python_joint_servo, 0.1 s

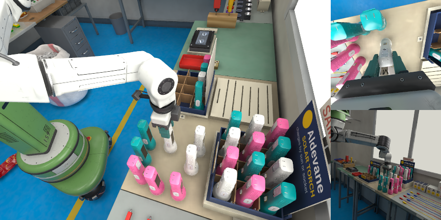R joints 78 88 -112 106 81 -70 50, 758 -290 122, 0 0 -100, 35 94 0, 38. Torso joints 514. Base. Camera 786 -618 630, -5 63 -78, 99 -6 -11
arm.servo_j([1.361, 1.532, -1.950, 1.850, 1.422, -1.220, 0.877])
arm.gripper.move(0.038)
torso.move(0.514)
base.move(0.000, 0.000, 0.000)

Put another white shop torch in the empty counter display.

arm.servo_j([1.365, 1.562, -1.912, 1.880, 1.453, -1.250, 0.890])
arm.gripper.move(0.000)
